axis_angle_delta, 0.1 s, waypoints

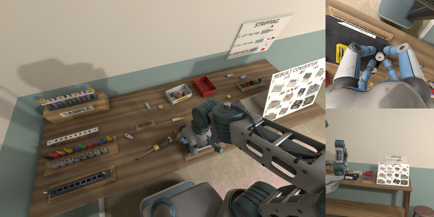R 152 361 106, 0 0 -100, -91 41 0, 35, tips 0 -27 157, 27 0 158, 0 27 158, -28 0 158. Base. Head 70 58. Camera -36 228 697, 18 50 -85, 94 -34 0

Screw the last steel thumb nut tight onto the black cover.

position: -0.1 0.0 0.0; rotation: 0.00 0.00 1.00 44.0; gripper: 3.6; thumb: 0.0 0.0 0.0; index: 0.0 0.0 0.0; middle: 0.0 0.0 0.0; ring: 0.0 0.0 0.0
base: 0.0 0.0 0.0
head: -0.7 0.0
